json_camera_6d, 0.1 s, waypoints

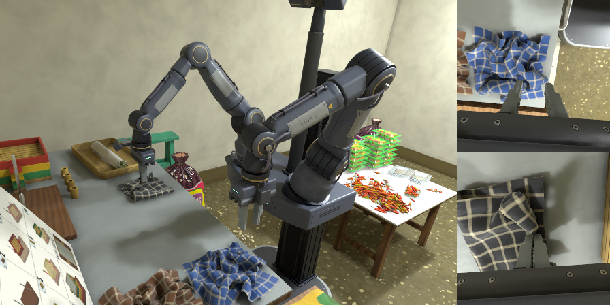R -321 97 1204, -7 92 39, -60 -35 72, 2. L 52 177 817, -8 92 39, 80 -18 57, 34. Base. Camera 1390, 7 -92 -39
{"right": {"position": [-0.321, 0.097, 1.204], "rotation": [-0.797, 0.184, -0.576, -0.601, -0.346, 0.721], "gripper": 0.002}, "left": {"position": [0.052, 0.177, 0.817], "rotation": [-0.592, -0.356, 0.723, 0.803, -0.176, 0.570], "gripper": 0.034}, "base": [0.000, 0.000, 0.000]}

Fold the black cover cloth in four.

{"right": {"position": [-0.321, 0.097, 1.204], "rotation": [-0.797, 0.184, -0.576, -0.601, -0.346, 0.721], "gripper": 0.000}, "left": {"position": [0.053, 0.177, 0.817], "rotation": [-0.592, -0.358, 0.723, 0.802, -0.171, 0.572], "gripper": 0.034}, "base": [0.000, 0.001, 0.000]}
